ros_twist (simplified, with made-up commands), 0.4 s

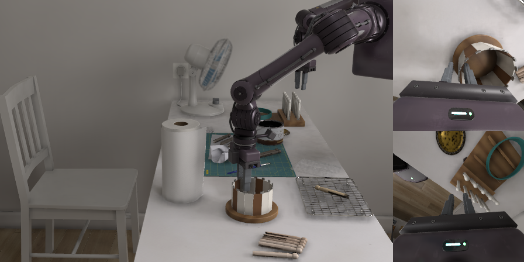R 476 -247 172, 1 0 -100, 98 -18 1, 22. L 246 573 59, 0 0 -100, -84 54 0, 25. Base. Camera -503 1811 687, 57 -76 -31, -80 -60 0

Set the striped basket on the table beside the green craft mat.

right_twist: {linear: {x: 0.000, y: 0.000, z: 0.000}, angular: {x: 0.00, y: 0.00, z: 0.00}}
right_gripper: {position: 0.022}
left_twist: {linear: {x: 0.000, y: 0.000, z: -0.005}, angular: {x: 0.01, y: -0.01, z: 0.00}}
left_gripper: {position: 0.000}
cmd_vel: {linear: {x: 0.000, y: 0.000}, angular: {z: 0.000}}
